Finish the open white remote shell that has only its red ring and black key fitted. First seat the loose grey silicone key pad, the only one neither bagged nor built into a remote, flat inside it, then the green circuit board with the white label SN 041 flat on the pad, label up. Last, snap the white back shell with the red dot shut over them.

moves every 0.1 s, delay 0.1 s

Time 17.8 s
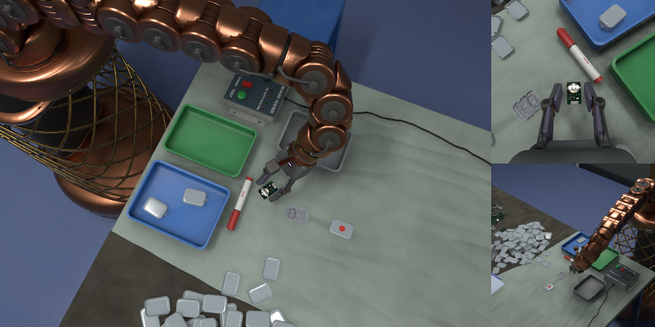C572 R511719302450579464442500581039e497639347

hold
hold
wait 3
R500501500500500499490
R500501500500500499490
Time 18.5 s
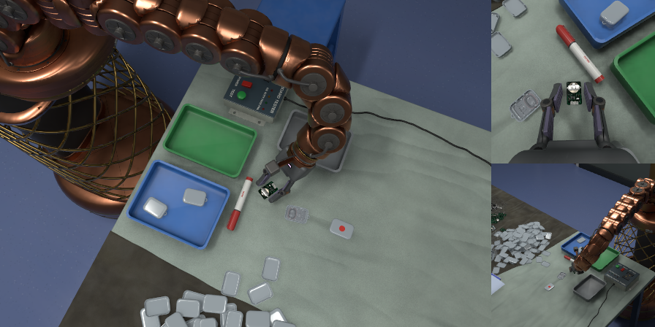C572 R511720302450579464442500581039e497640347

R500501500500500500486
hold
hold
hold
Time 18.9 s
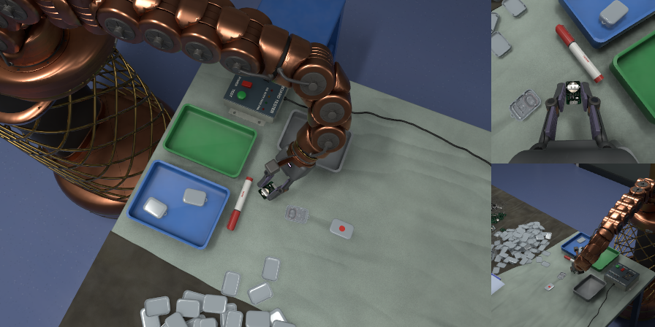C572 R511720303450579464442500581027e497640348

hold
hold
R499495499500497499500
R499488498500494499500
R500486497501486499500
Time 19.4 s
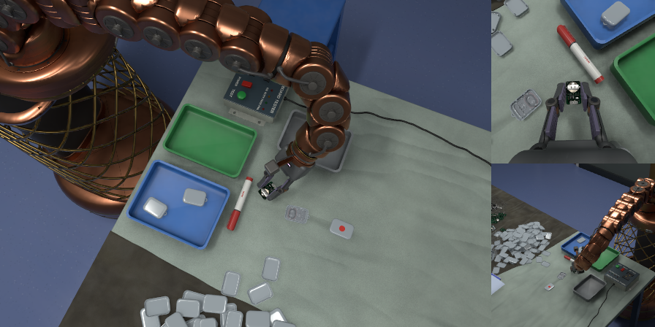C572 R510719302452579463439500579027e497639348

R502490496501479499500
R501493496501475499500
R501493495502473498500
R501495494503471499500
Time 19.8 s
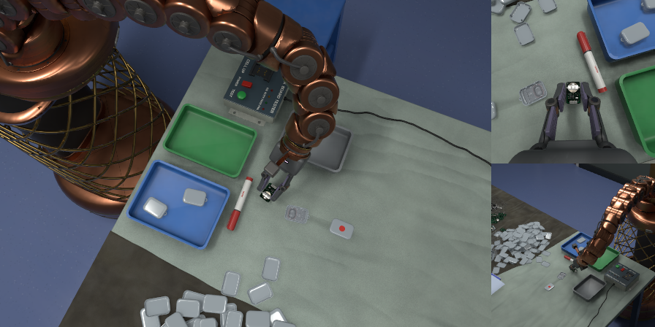C572 R511715300466580451418500557027e493626350

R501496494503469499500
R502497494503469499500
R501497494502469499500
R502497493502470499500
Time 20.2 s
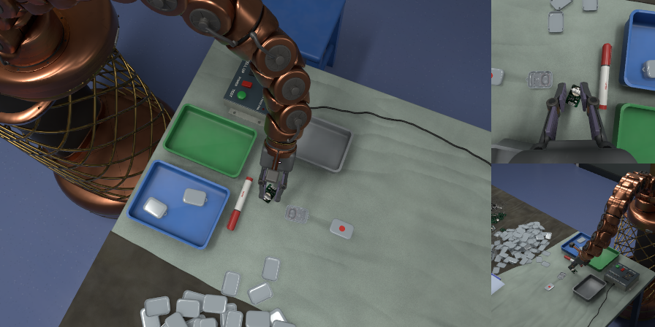C572 R511714298491582443401500515025e485616350

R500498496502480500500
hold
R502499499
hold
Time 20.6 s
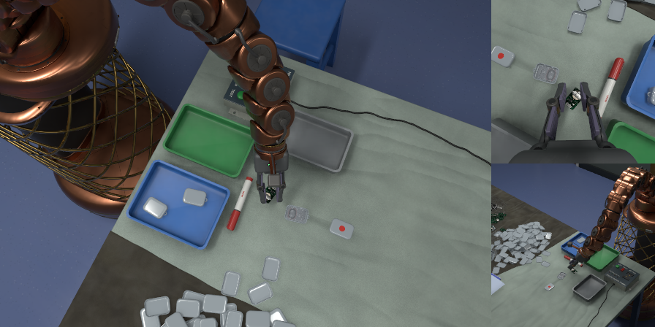C572 R511713297505583444400500491025e479611349

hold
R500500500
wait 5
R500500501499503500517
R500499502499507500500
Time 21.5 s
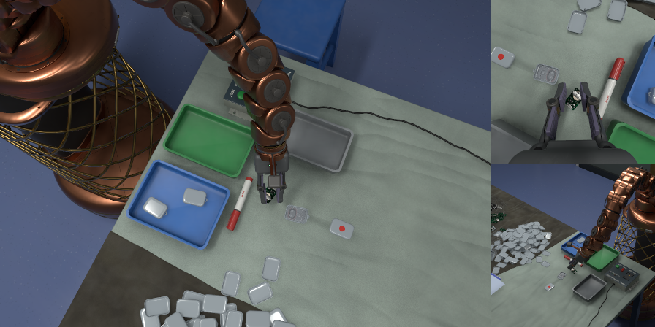C572 R512713297505583444400500492025e479611349

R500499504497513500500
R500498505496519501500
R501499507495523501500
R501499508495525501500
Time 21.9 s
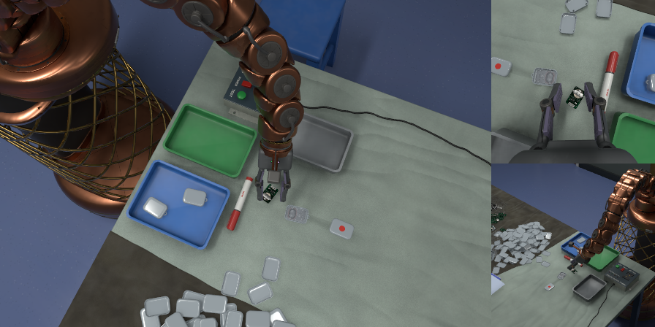C572 R512713298494581442400500510042e483613351

R500500508495526502500
R501499508495525502500
R501500507496521502500
R500499505496517502500
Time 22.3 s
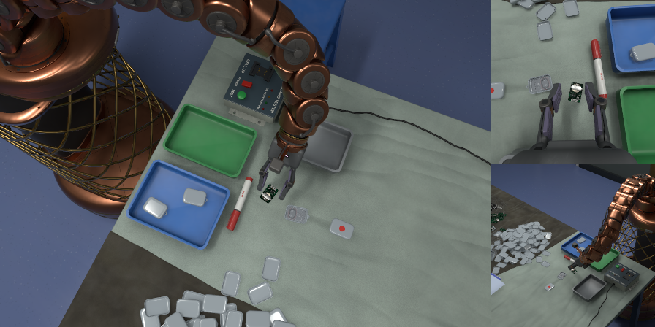C572 R512712301471577443411500545042e491622354

R499501503497511502500
R499501502498507502500
hold
hold
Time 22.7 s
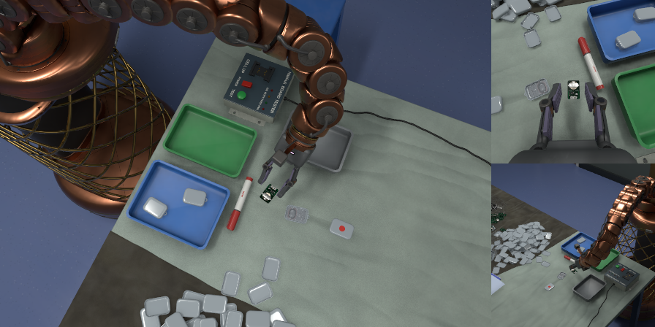C572 R513711303460575447420500560042e495628354

R499501500500500500500
hold
hold
R499503498500500500496
R498507496
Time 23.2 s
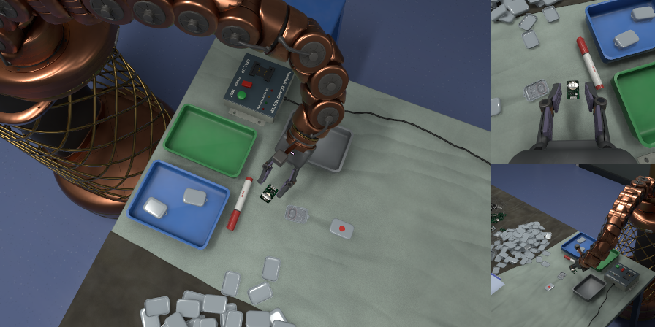C572 R512712303459574447421500561042e495629354

R496512494
R496515495
R498514497
R500511499
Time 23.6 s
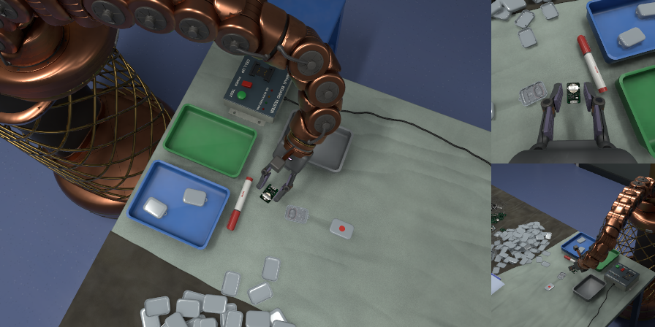C572 R511716301459574447421500561038e495632352

R500508500
R500505500
R500502500
hold
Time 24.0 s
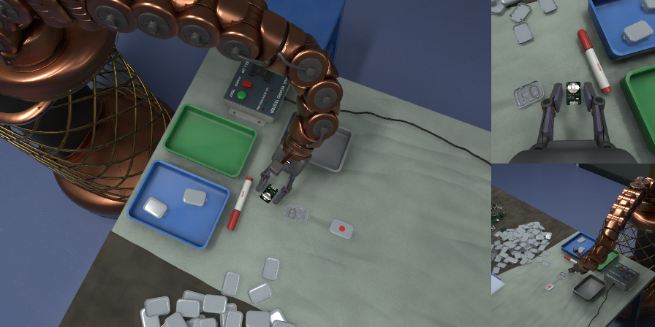C572 R511720301459574447421500561038e495635352

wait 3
R500502500500500500490
R500502500500500500490
R500502500500500500490
R500502500500500500490
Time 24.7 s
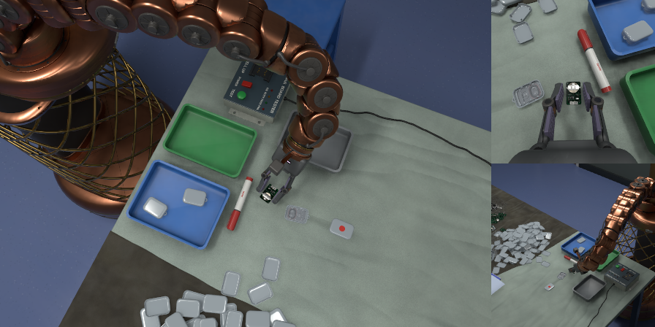C572 R511720301459574447421500561035e495635352

hold
hold
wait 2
R500498500
R500494499501499499500
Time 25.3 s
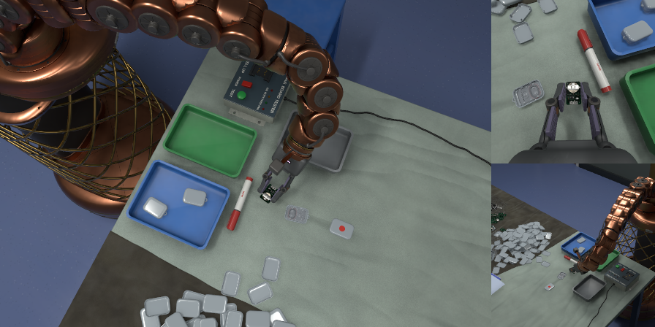C572 R511720301459574447421500561027e495635352

R500490498501494499500
R499490498501489499500
R501491498502485499500
R500495497502483499500
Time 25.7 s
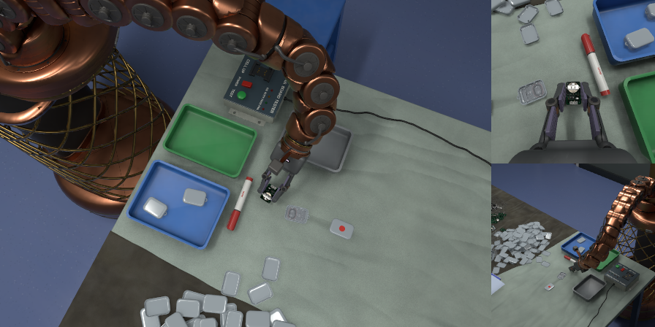C572 R511717300464575444416500554027e493629353

R501495496502481499500
R500497497502481499500
R500497496503482499500
R501497496503482499500
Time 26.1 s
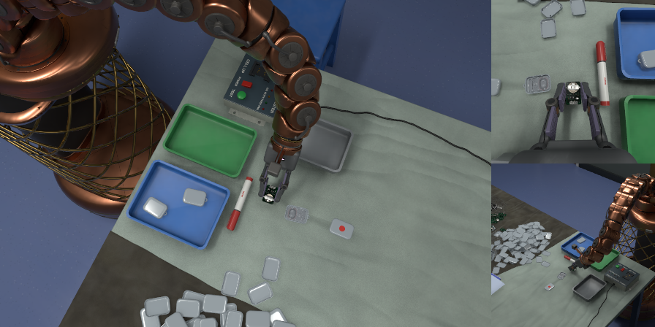C572 R511715299481576438405500530026e488621354

R500498497503482500500
R500497496502482500500
R501498496502481500500
R500500497502481500500
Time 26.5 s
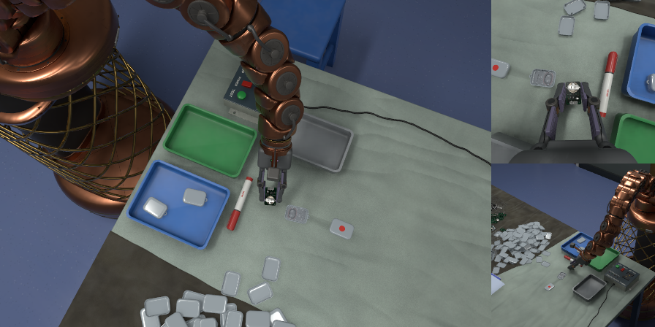C572 R511714297498578438400500504026e483615353

R500499497502482500500
R501497496502482500500
R500499496502482500500
R501500496502481500500
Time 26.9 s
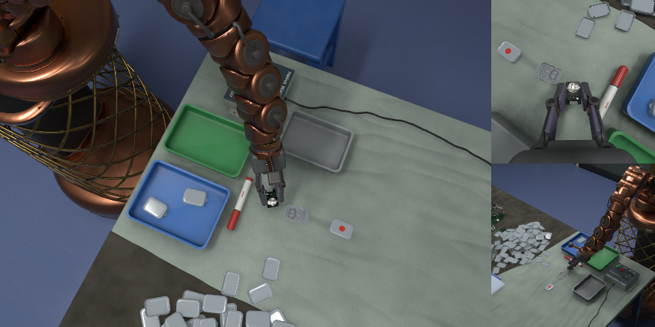C572 R512713296514580441403500476026e477612353

R502500497502481500500
R501499497501481500500
R501499496501482500500
R500500496501482500500
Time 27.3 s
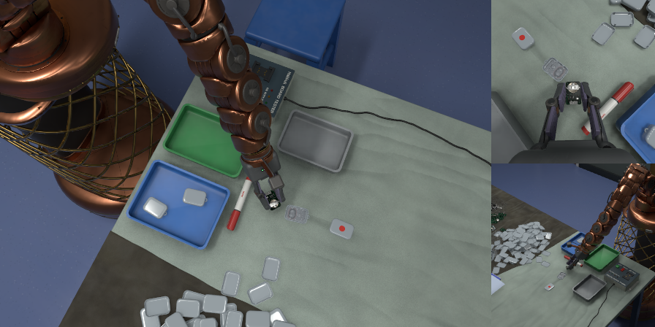C572 R512713295529580448413500451027e472612352

R500501496501481499500
R500501497500481499500e479515502
R500502498500482499500
R501502498500482498500
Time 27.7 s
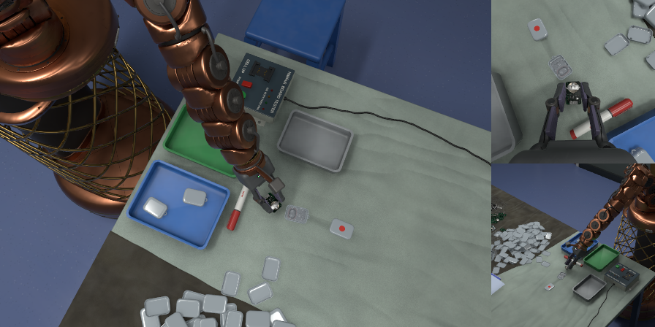C572 R512713293541581458429500430027e465617353

R500502498499482497500
R501500496499482497500
R502500497499481496500
R502500497499481496500
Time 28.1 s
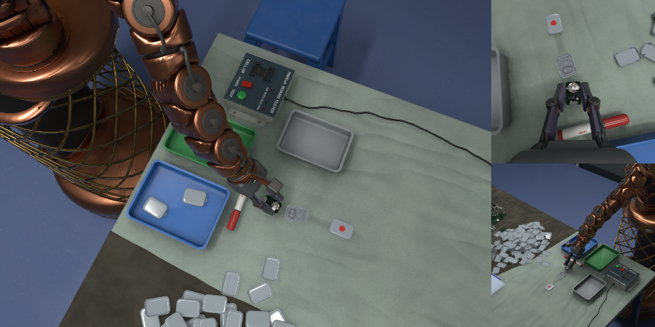C572 R512714292553579468449500414027e460619348

R501500497499483496500e492500473
R501500498499486496500e495498474
R501501499500490497500
R501500499500493498500e497497484
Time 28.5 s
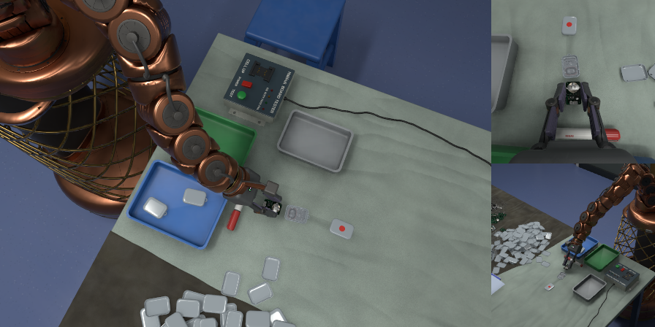C572 R512714291562576480469500405027e457620338

hold
hold
hold
hold
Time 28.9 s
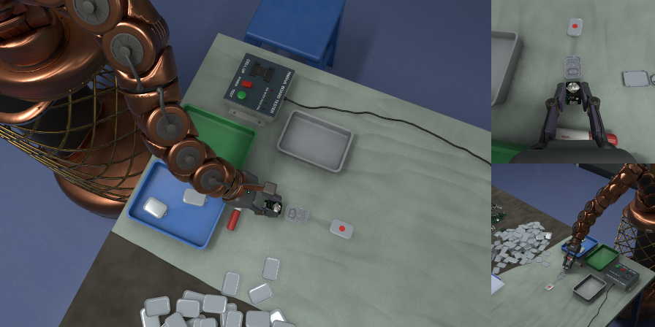C572 R512714291565574485477500403026e456619334

hold
R505500499
R510500498
R517500496
R522500495
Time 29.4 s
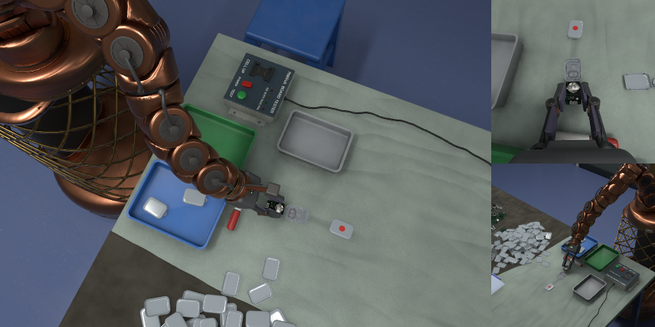C572 R514714291565574485477501403026e457619332

R524501494
R523502495
R516505496
R510507498
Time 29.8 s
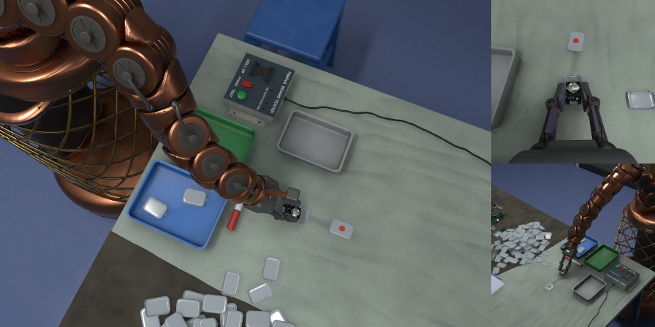C572 R524715288565574485477501403026e459620325

R504508499
R501506500
R500503500
R500501500
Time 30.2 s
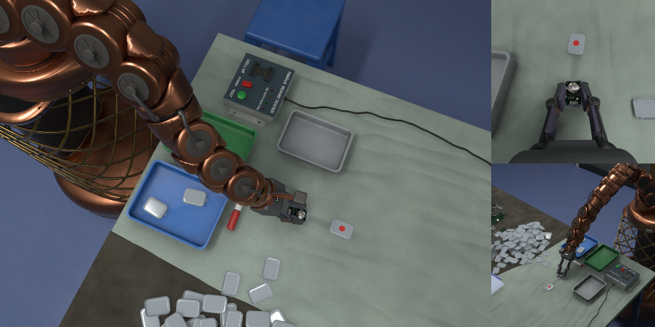C572 R526718288565574485477500403026e460623323

hold
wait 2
R499500500
R498500500
hold
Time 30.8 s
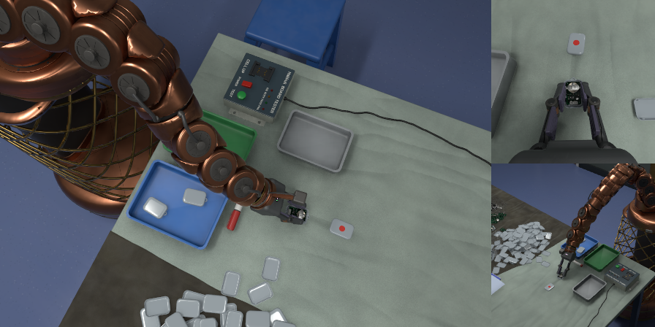C572 R526718288565574485477500403026e460623323

hold
hold
R500500500500500501509
hold
hold
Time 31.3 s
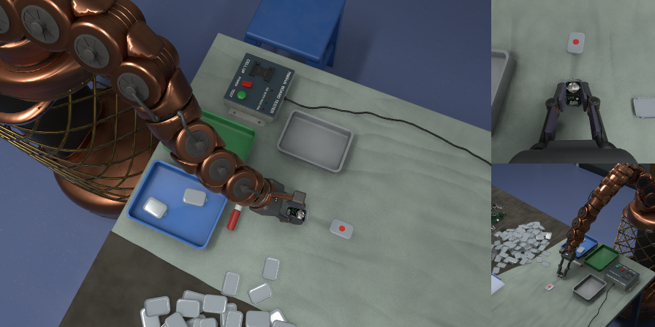C572 R526718288565574485477500403026e460623323

hold
hold
hold
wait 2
R502492500500501499515
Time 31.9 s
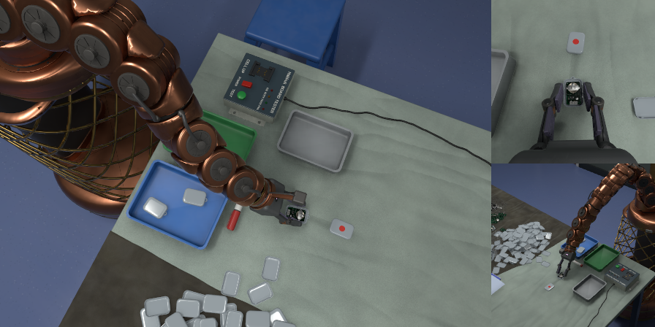C572 R526718288565575485477500403036e460623323

R507483498499502499500
R523479494499505498500
R540481489499508496500
R545488487498510495500
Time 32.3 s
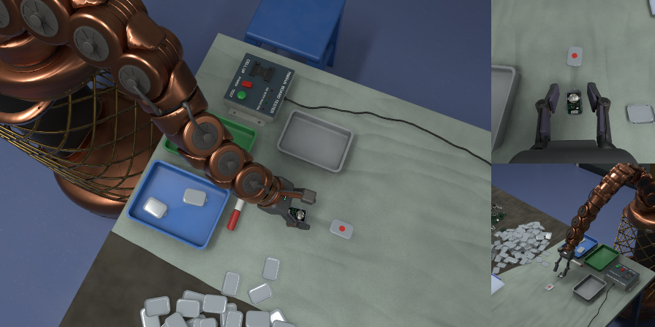C572 R533711286566573481472500404051e462619324

R542493489498510495500
R530499492498508496500
R520498494498505497500
R510497496
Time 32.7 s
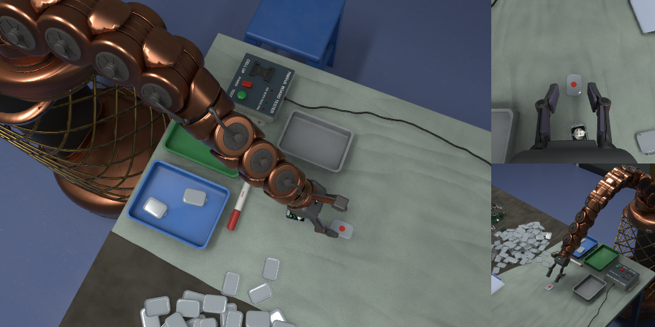C572 R547709281567569472461500408051e469623321

R503500498499501499500
hold
hold
hold
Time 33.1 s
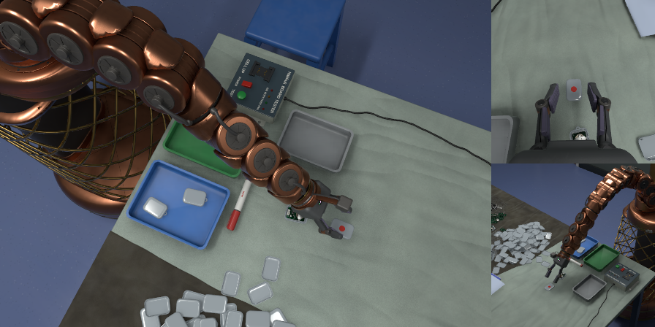C572 R549709281567568471460500408051e469624321

hold
hold
R504503498500500500497
R506508497
R508514496
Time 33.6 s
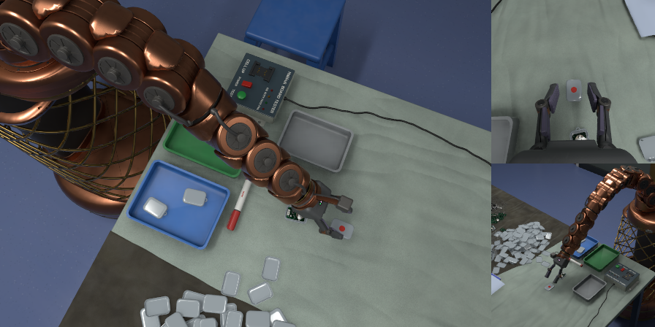C572 R549709281567568471460500408051e470625321

R508516496
R506516497
R502515500
R500511500
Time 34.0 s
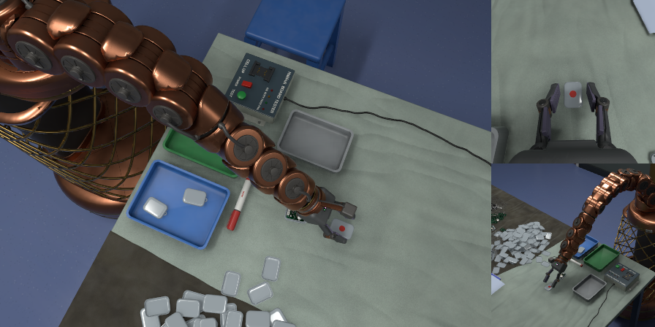C572 R552716279567568471460500408048e471631317

R501505501
R501501500
hold
hold
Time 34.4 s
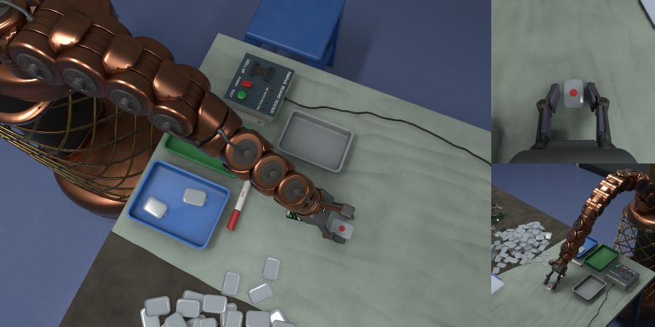C572 R552719279567568471460500408048e471635317

hold
hold
R500500500500500500483
hold
hold
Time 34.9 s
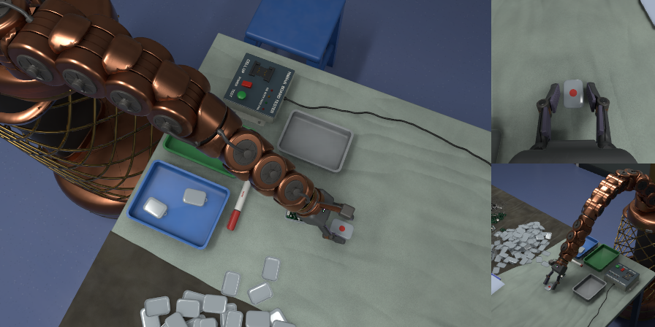C572 R552719279567568471460500408046e470635317

hold
hold
hold
R500500500500500500492
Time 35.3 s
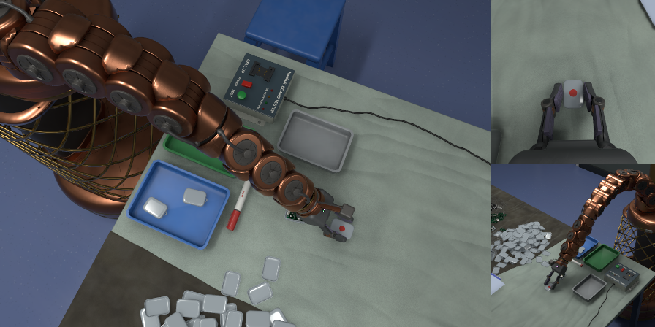C572 R552719279567568471460500408037e470635317

hold
hold
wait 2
R499492500
R496484501500499500500
